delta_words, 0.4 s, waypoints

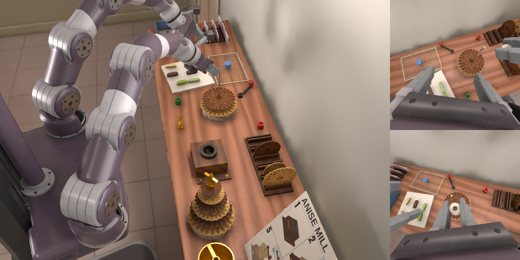R 37 803 1038, 53 75 40, 60 0 -80, 25. L -8 809 1168, 57 81 -12, -32 8 -94, 94. Base. Camera 1035, -2 73 68, 100 3 0

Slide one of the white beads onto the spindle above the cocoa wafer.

R right 29 down 12 away 32 close 4 L right 0 B500500500
